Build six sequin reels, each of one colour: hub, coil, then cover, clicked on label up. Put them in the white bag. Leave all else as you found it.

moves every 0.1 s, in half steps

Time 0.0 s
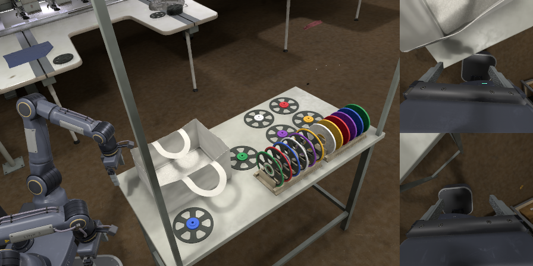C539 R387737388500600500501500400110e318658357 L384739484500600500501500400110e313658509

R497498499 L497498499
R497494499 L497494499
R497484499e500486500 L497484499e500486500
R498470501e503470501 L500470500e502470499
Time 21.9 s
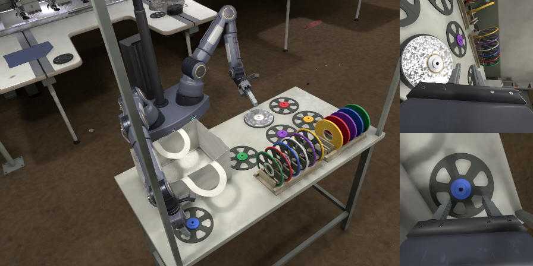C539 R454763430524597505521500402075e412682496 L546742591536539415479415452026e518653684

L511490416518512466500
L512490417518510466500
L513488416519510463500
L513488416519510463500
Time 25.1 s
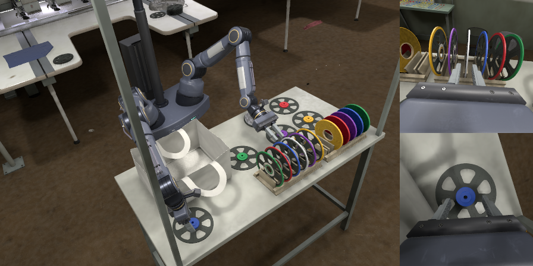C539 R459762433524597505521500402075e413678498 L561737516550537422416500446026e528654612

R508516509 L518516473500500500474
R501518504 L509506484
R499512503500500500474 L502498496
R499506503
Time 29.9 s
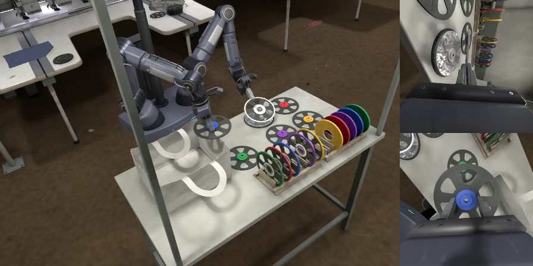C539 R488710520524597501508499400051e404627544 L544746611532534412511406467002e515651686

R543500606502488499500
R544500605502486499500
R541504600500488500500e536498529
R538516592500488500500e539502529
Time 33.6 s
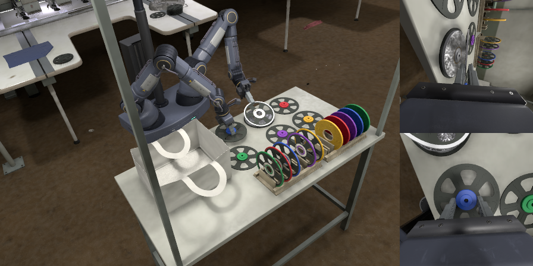C539 R509761566523597509538500407051e445644553 L543752610532534412512406468015e519658689

R497526499 L497498499500500500540
R497516499 L497496499500500500540
R498508501500500500524 L498498501499500498540
R498504501 L497498499499500498540
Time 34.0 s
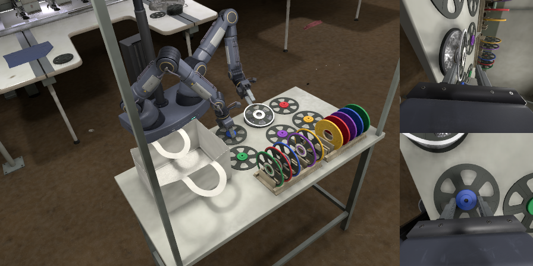C539 R508765566522597509538500407051e448646553 L543752610532534412512406468051e519658689

R498502501 L498498501500500500540
L497498499500500500540
L497498499500500500530
hold
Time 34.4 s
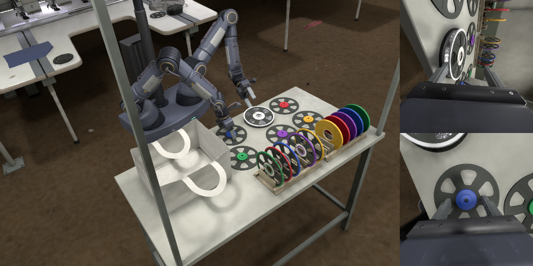C539 R508766566522597509538500407075e448646553 L543752610532534412512406468092e519658689

R497494499
R497490499
R497476499 L497498502
R497460502
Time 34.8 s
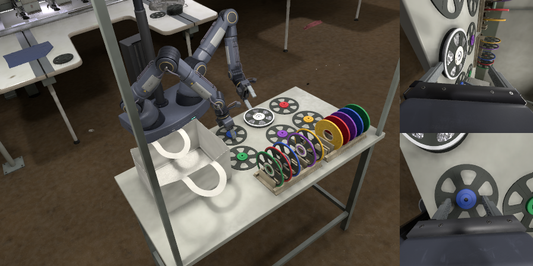C539 R508763566522597509538500407075e447645553 L543752610532534412512406468110e519658689

R502448506500496500477 L496498508
R513444513499488503500 L493496514
R527444523496480505500 L490486521
R541448535494472506500 L491470523502500499500
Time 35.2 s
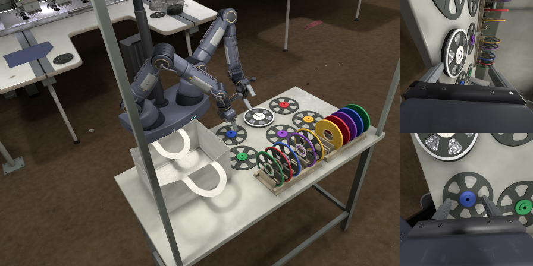C539 R511752568520598510545500411075e443642554 L542751613532534412512406468110e517656689

R552450542493466507500 L504458517503502493460
R556454544494464509500 L523458502507504486460
R559460547494464509500 L545466484512508478460
R559470547494462506500 L565480468514510471460e508492483
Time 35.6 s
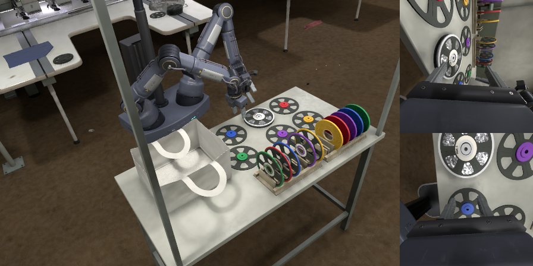C539 R523743578511599509566500425052e450646558 L547743614533536413502407463085e512647683

R558490543494464506500 L577490460515510468460e520506491
R559512545492464506500 L580492458516508467460e525512488
R559530545492462506500 L581492455518508466466e530514484
R560538546491462504500 L581492455518510466500e532518483
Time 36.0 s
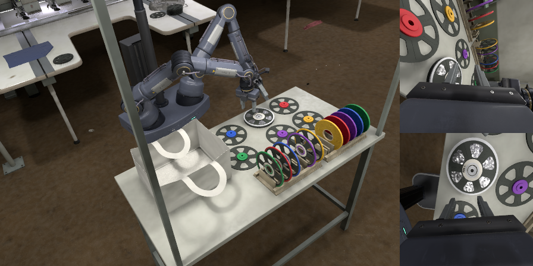C539 R536744587504600506584500445052e462659565 L564741605535538414479414453031e517650681

R560540542491464504500 L581492455518510466500
R553536539492468503500 L580492458516510467500
R540526531494476502500 L580490458516510467500
R525516519496484501500 L582490457518510466500
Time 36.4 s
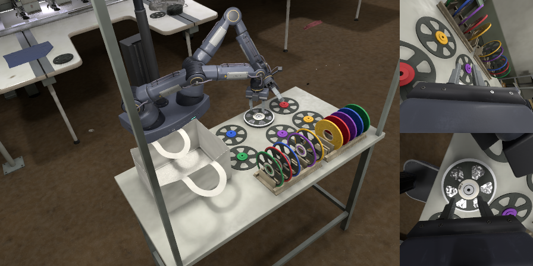C539 R547752595499600501594501466052e472680577 L581740595538539416455428446026e525654676

R513506508499492498500 L579492456518508466500
L579492456518508466500
L581492455517510464500e540536473
R497498499 L582490457517510464500e538538470
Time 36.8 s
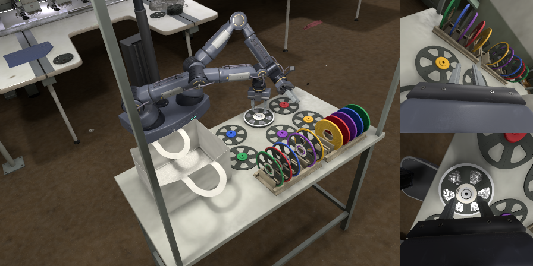C539 R549753596500600500595500469052e473684579 L599739586542540418436449442026e532660670

L582490457518510466500e537536463
L580492458516508467500
L582490457516508467500
L580492458518508466500
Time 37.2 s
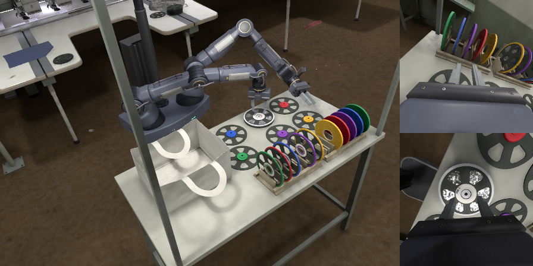C539 R549753596500600500595500469052e473684579 L616738577546539420423473443026e539667661

L577488457518510466500
L569492463514508471500
L555492470512506478500
R496498501 L534494482507504486500
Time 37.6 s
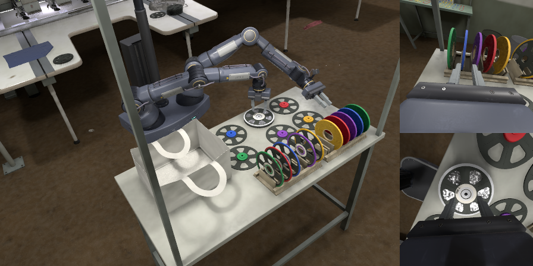C539 R549753596500600500595500469052e473684579 L631736569548538421416495446026e544673649

L516494492503502491500
L503498498502500496500
hold
hold
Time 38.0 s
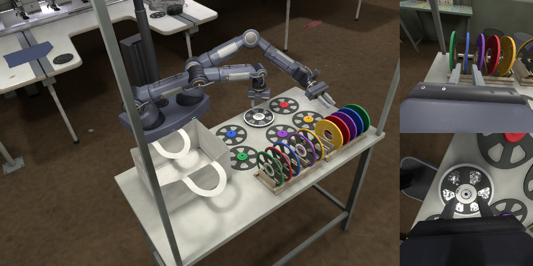C539 R549753596500600500595500469052e473684579 L634736567549538422415500447026e545674647

hold
hold
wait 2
R493498500
hold
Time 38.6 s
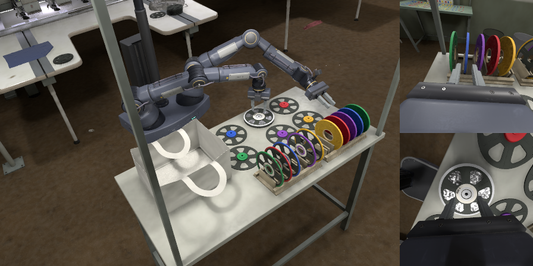C539 R549753596500600500595500469052e473683579 L633736567549538422415500447026e545674647

hold
hold
R496514501500502500500
R496532501500504500500
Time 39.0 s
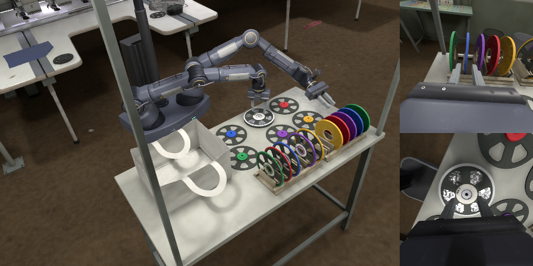C539 R549755596500600500595500468052e473683579 L633736567549538422415500447026e545674647

R494546499500506500500
R494550499499506498500
R493548500
R496538501500502500500
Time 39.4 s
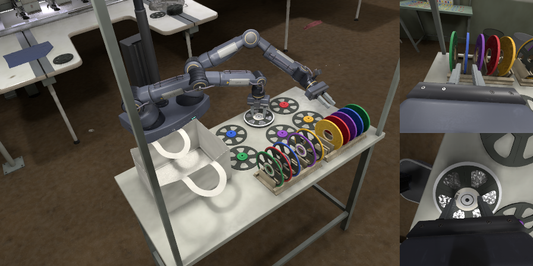C539 R549764596500600500594500465052e474687579 L633736567549538422415500447026e545674647

R497534499
R497540499
R496542501
R496540501
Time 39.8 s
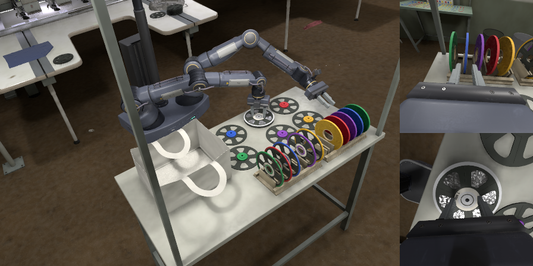C539 R549764596500600500594500465052e474688579 L633736567549538422415500447026e545675647

R496518501
R496496501
R496476501
R496458501500500500540
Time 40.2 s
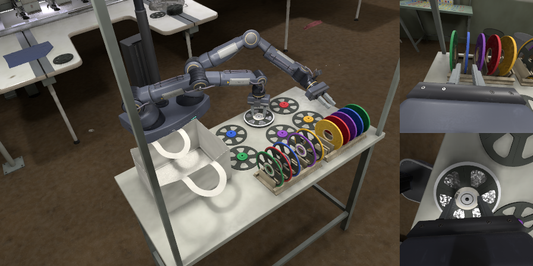C539 R549762596499600500594501465052e474687579 L634736567549538422415500447026e545675647

R496462501499500498540
R496478501499500498540
R497494499500500500540
R497496499502500499540
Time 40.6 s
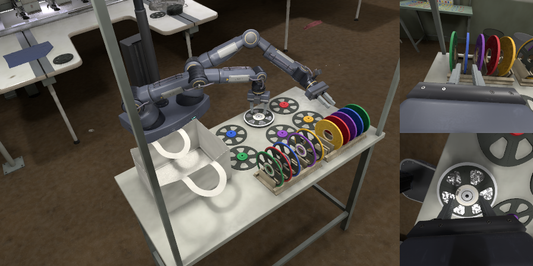C539 R549758596500600500594500465066e473684579 L633736567549538422415500447026e545674647

R496498501500500500540
R496496501500500500537
hold
hold
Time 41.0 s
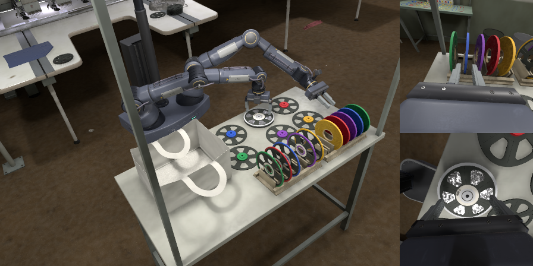C539 R548758596500600500594500465110e473684579 L633736567549538422415500447026e545674647

hold
hold
R497510499 L503504491
R499522498 L510510479
R499530498 L518516466
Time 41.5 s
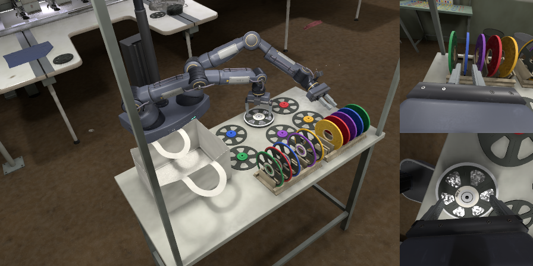C539 R549761596500600500594500465110e473685579 L635738564549538421415500447026e546676645

R499528498 L522518461500498500500
R498520501 L520516465
R497514499500500500476 L514514474499500498481e508536473
R496506501 L505504487e505524487
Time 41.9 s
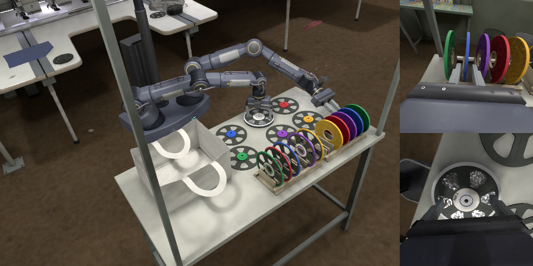C539 R549765596500600500594500465109e474689580 L639741558549537421415500447026e548683637

R496502501 Le502512496
L497494499
hold
hold
hold
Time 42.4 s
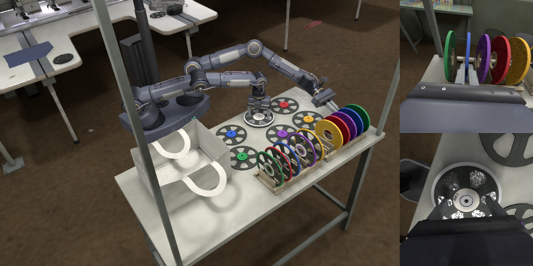C539 R549765596500600500594500465091e474689580 L640741558550537421415500447006e548684637

R496502501500500500505 L496492501500500500497
R496500501 L495482503
R494492499 L489464512
R492482498 L481448522500500500500
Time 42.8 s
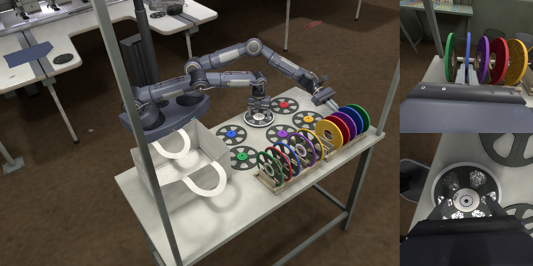C539 R549765596500600500594500465091e474688579 L639739558550538422416500447006e547681638

R491468497 L469438543
R487458492500502500500 L457438561499500503500e474434558
R474444476500504500500 L447452575498502511500
R462434458500508500500 L439468585498504518500
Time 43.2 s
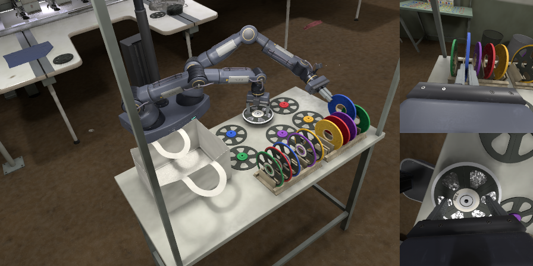C539 R547757594499600500593500464091e472680577 L632727570548539422416497446006e542666648

R451426441501510497500 L434484588497506528500
R444426432500512500500 L427496585497508536500
R442424428500512500500 L419506569499508537500e470464527
R442426428500514500500 L409514544499508537500
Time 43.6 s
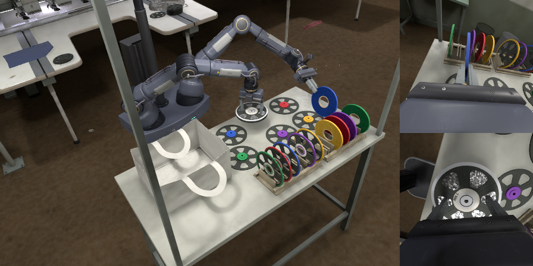C539 R536743581500600500590500457091e462660565 L618726587535547419416478450006e534655655

R439424428500514500500 L395520520497508538500
R439426428499512503500 L387522497497508538500
R442428428498512501500 L383526487497508538500
R442428428500512500500 L381526484497510538500
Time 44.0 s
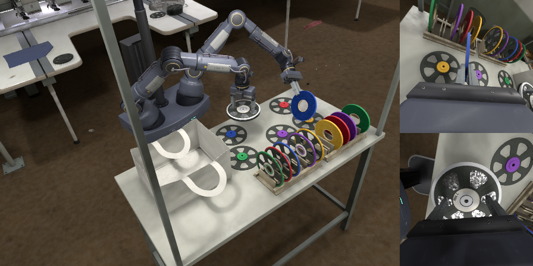C539 R526729567500600500586500449091e449646556 L598730589519553417422458454006e528649657

R440430429500512500500 L381526484497510538500e488486503
R438436426500512500500 L382524483499508537500e491490504
R436452423500514500500 L383524485499508537500
R431466416500514500500 L380524482497508538500
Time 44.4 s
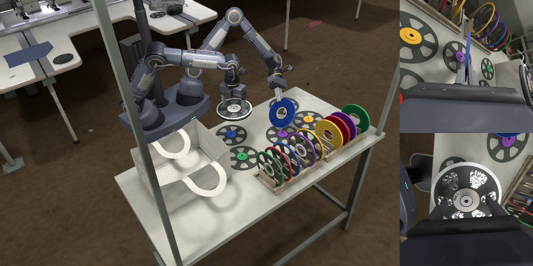C539 R512715550501600500580500441091e435637549 L571736585498554416435435460006e525646657

R429482413500512500500 L381524484497508538500
R428492411498512501500 L383522485496508537500
R425498411498512501500 L383520485497508536500
R425498411500514500500 L381520484499508537500e513514498
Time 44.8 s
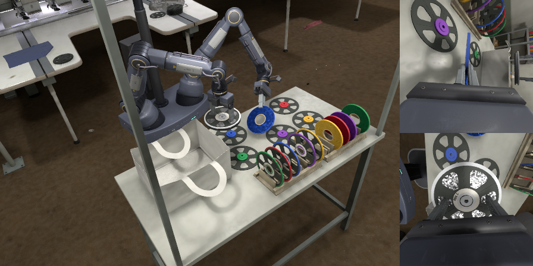C539 R497713532500600500575500433091e422633542 L547741582479550416453419464006e525646656

R425498411500514500500 L382520486497508538500
R427498409500512500500 L386520485496508537500
R426498408500512500500 L393518488497508536500
R428498411500512500500 L407516488499508530500
